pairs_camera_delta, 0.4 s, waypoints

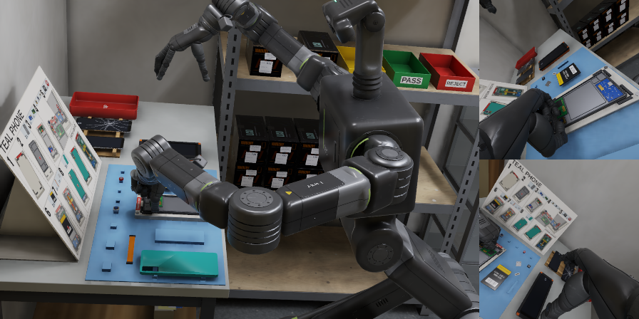R -144 -212 1656, -10 87 48, -99 -3 -15, 96, tips 15 -12 123, 21 106 124, 4 106 125, -13 107 122, -28 104 102. L -201 111 1541, -10 87 48, 17 49 -85, 4, tips 18 -33 106, 18 -61 108, 7 -43 74, -10 -39 65, -21 -40 59. Base. Camera 886, 11 -87 -48

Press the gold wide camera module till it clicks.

R: position x=+0 y=+0 z=+0 | L: position x=+0 y=+0 z=+0 grip=-4 thumb thumb_x=+0 thumb_y=-4 thumb_z=+0 index index_x=+1 index_y=+5 index_z=+0 middle middle_x=+0 middle_y=+0 middle_z=+0 ring ring_x=+0 ring_y=-1 ring_z=+0 little little_x=+0 little_y=+1 little_z=+1 | base forward=+0 left=+0 turn_left=+0.0
